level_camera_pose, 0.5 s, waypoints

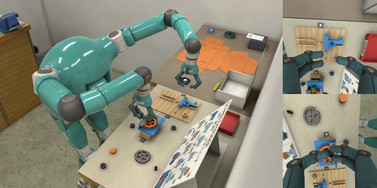R 8 802 803, 0 100 0, -82 0 58, 3, tips 0 -11 129, 12 8 131, -12 9 130. L 243 797 1028, 1 100 -1, 85 -1 -52, 26, tips 0 22 130, 12 -21 131, -12 -21 131. Base. Camera 1783, 0 64 77, 100 -1 0
R502700451500600500418500558003t500500500i500500500m500500500 L561699507501600499585499448026t500500500i500500500m500500500 B500500500

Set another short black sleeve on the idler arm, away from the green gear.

R500703454499600501414499551000t500501499i500500499m500499499 L561699507501600499585499448027
